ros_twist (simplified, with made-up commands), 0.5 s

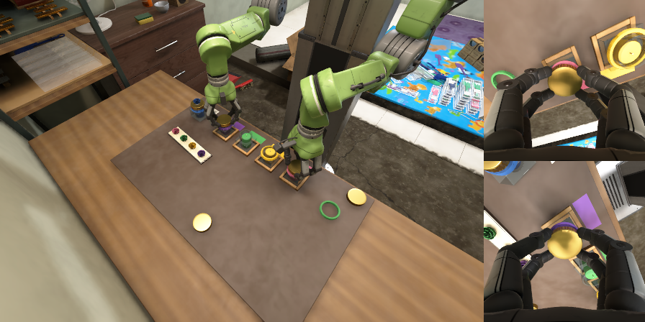R 335 -150 81, 0 0 -100, -84 55 0, 32, tips 18 -23 146, 18 25 146, -18 25 146, -18 -24 146. L 335 152 80, 0 0 -100, -45 -89 0, 33, tips 21 24 146, 18 -25 146, -18 -23 145, -18 25 146. Base. Camera 697 276 606, -42 -40 -81, -66 75 -3

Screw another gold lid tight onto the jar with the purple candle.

right_twist: {linear: {x: -0.002, y: 0.000, z: -0.001}, angular: {x: -0.01, y: 0.01, z: -2.04}}
right_gripper: {position: 0.018}
right_thumb: {thumb_x: 0.000, thumb_y: 0.000, thumb_z: 0.000}
right_index: {index_x: 0.000, index_y: 0.000, index_z: 0.000}
right_middle: {middle_x: 0.000, middle_y: 0.000, middle_z: 0.000}
right_ring: {ring_x: 0.000, ring_y: 0.000, ring_z: 0.000}
left_twist: {linear: {x: 0.000, y: -0.001, z: 0.000}, angular: {x: 0.00, y: 0.00, z: -0.04}}
left_gripper: {position: 0.016}
left_thumb: {thumb_x: 0.000, thumb_y: 0.000, thumb_z: 0.000}
left_index: {index_x: 0.002, index_y: 0.000, index_z: 0.002}
left_middle: {middle_x: 0.002, middle_y: 0.000, middle_z: 0.001}
left_ring: {ring_x: 0.002, ring_y: 0.002, ring_z: 0.000}
cmd_vel: {linear: {x: 0.000, y: 0.000}, angular: {z: 0.000}}
